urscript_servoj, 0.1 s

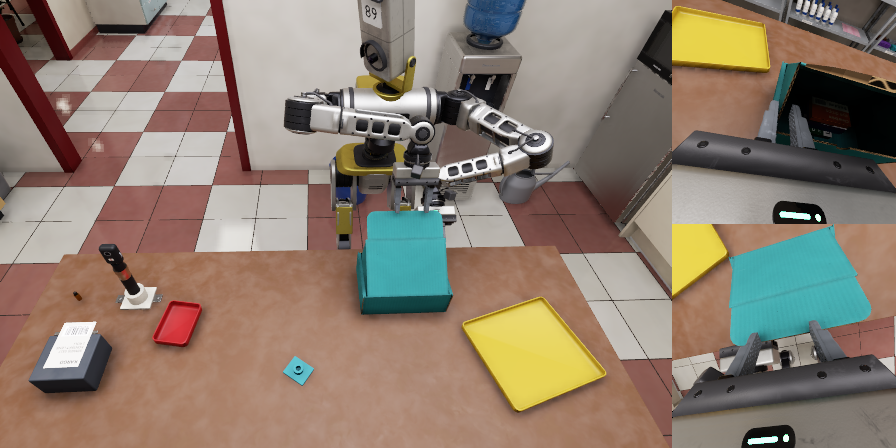R joints 117 12 -97 98 -82 84 87, 426 21 234, 31 0 -95, -1 -100 0, 68. L joints 96 33 -120 130 -164 86 117, 469 107 112, 87 0 -49, 2 -100 4, 17. Torso joints 380. Base. Camera 1159 -239 947, -69 5 -72, 5 100 2
servoj([2.0482, 0.2036, -1.6951, 1.7178, -1.4239, 1.4607, 1.5107]) # right
rq_move(98) # right
servoj([1.6780, 0.5799, -2.0861, 2.2749, -2.8550, 1.4961, 2.0391]) # left
rq_move(216) # left
set_torso([0.380])
set_base([0.000, 0.000, 0.0000])

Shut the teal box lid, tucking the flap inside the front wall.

servoj([2.0447, 0.2060, -1.6983, 1.7187, -1.4274, 1.4586, 1.5089]) # right
servoj([1.6777, 0.5816, -2.0839, 2.2733, -2.8514, 1.4908, 2.0387]) # left
rq_move(193) # left
